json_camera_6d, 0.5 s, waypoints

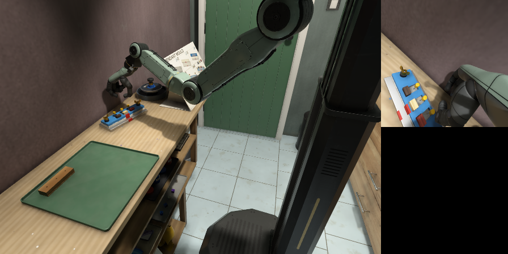R -350 -150 1158, 2 84 54, -98 -9 17, 16, tips 22 31 129, 23 81 131, 8 52 90, -13 49 80. Base. Camera 585, -2 -84 -54
{"arm": {"position": [-0.350, -0.150, 1.158], "rotation": [-0.188, 0.531, -0.826, -0.982, -0.085, 0.168], "gripper": 0.016, "thumb": [0.022, 0.031, 0.129], "index": [0.023, 0.081, 0.131], "middle": [0.008, 0.052, 0.090], "ring": [-0.013, 0.049, 0.080]}, "base": [0.000, 0.000, 0.000]}

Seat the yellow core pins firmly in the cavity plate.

{"arm": {"position": [-0.331, -0.139, 1.160], "rotation": [0.132, 0.693, -0.709, -0.991, 0.084, -0.103], "gripper": 0.012, "thumb": [0.022, 0.035, 0.129], "index": [0.023, 0.077, 0.131], "middle": [0.007, 0.052, 0.089], "ring": [-0.013, 0.049, 0.079]}, "base": [0.000, 0.000, 0.001]}
